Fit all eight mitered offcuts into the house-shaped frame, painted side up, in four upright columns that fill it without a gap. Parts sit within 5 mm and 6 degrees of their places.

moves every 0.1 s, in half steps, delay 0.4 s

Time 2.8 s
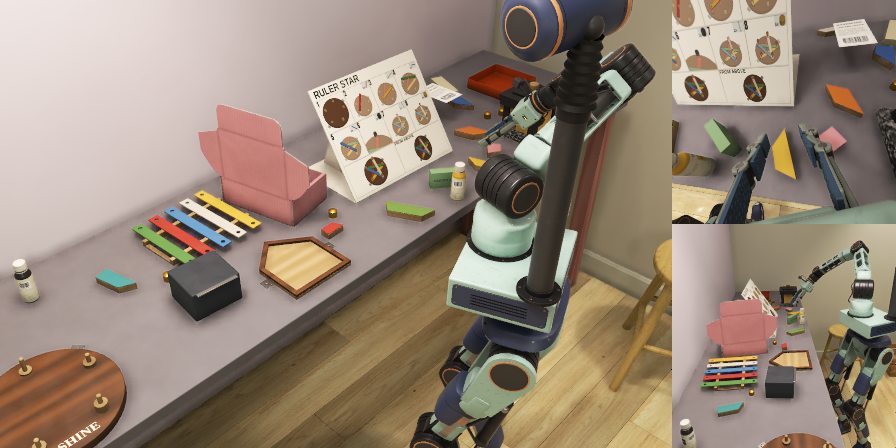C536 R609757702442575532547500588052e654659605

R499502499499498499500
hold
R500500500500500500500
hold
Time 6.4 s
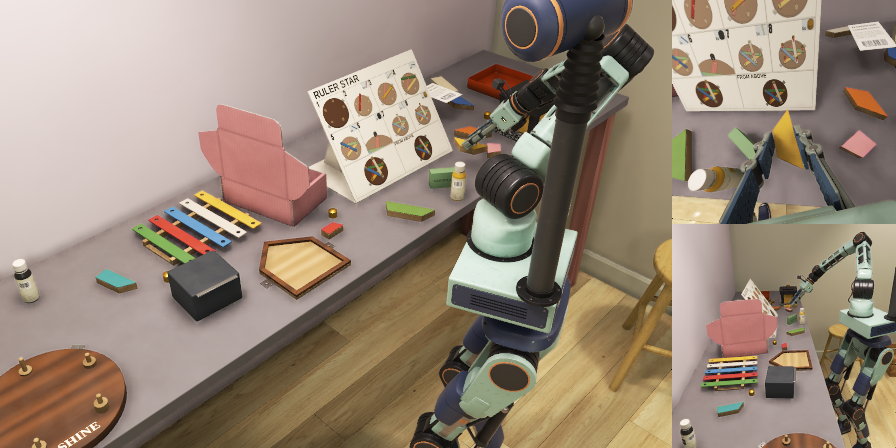C536 R594749693448577537554496584035e648646600

R413486468503510500500
R423490470503506500500
R438494475501504501500
R455496483
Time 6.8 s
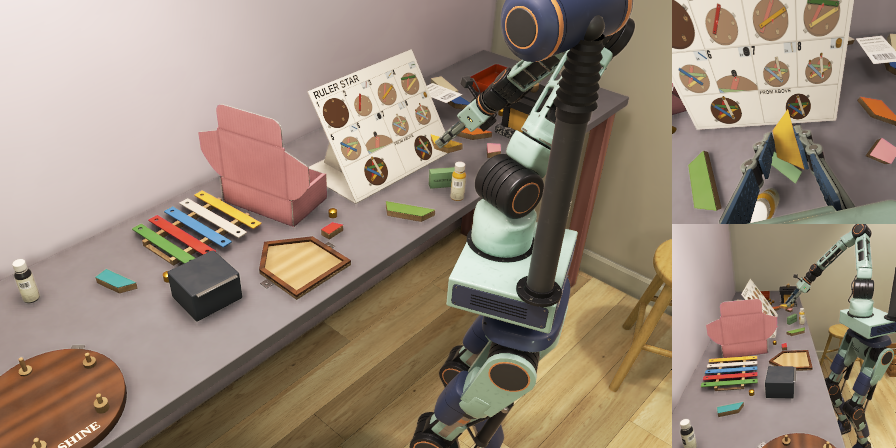C536 R571743685457578546563489577035e629629595

R473498490
R486500494499500501500
hold
R499500501
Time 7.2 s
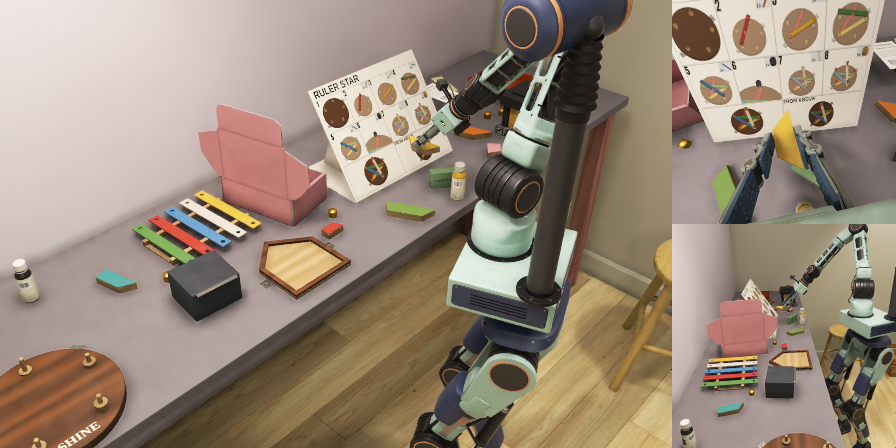C536 R558741680459577549567488574035e622625595

hold
hold
hold
B500502500
B501506500
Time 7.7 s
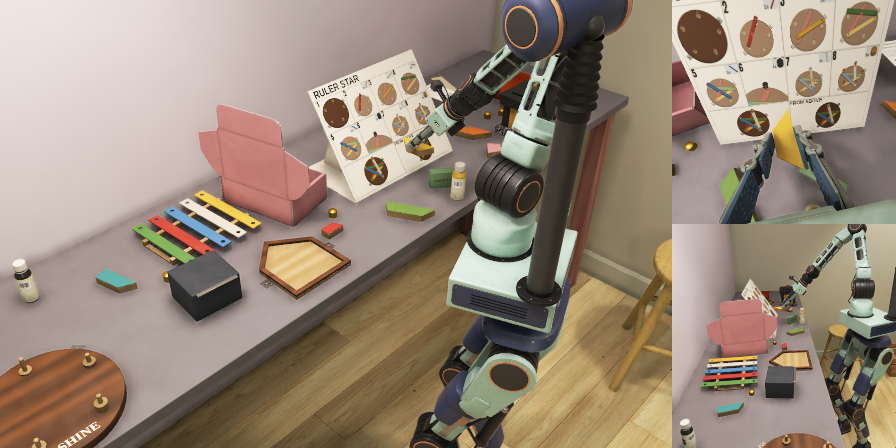C536 R555741679458577549567489574035e619624595

B501510500
B501514500
B501518499
B502522499
B503525499
